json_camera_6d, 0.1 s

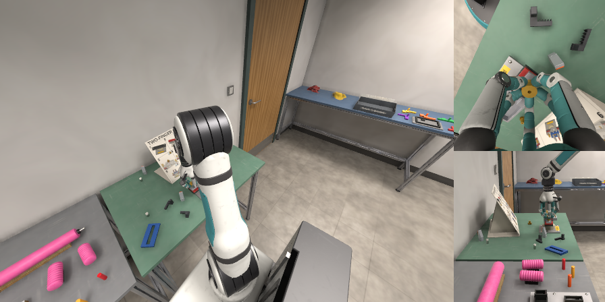R -191 178 831, 2 79 62, -52 -52 68, 23, tips 0 -19 145, 18 -6 146, 11 16 145, -12 16 145, -19 -6 146. Base. Camera 771, 0 -78 -63
{"arm": {"position": [-0.191, 0.178, 0.831], "rotation": [-0.852, 0.333, -0.405, -0.524, -0.518, 0.676], "gripper": 0.023, "thumb": [0.000, -0.019, 0.145], "index": [0.018, -0.006, 0.146], "middle": [0.011, 0.016, 0.145], "ring": [-0.012, 0.016, 0.145], "little": [-0.019, -0.006, 0.146]}, "base": [0.000, 0.000, 0.000]}

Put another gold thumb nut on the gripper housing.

{"arm": {"position": [-0.190, 0.181, 0.833], "rotation": [-0.852, 0.333, -0.405, -0.524, -0.518, 0.676], "gripper": 0.008, "thumb": [0.000, -0.012, 0.142], "index": [0.009, -0.001, 0.141], "middle": [0.006, 0.007, 0.140], "ring": [-0.005, 0.007, 0.140], "little": [-0.008, -0.001, 0.140]}, "base": [0.000, 0.000, 0.000]}
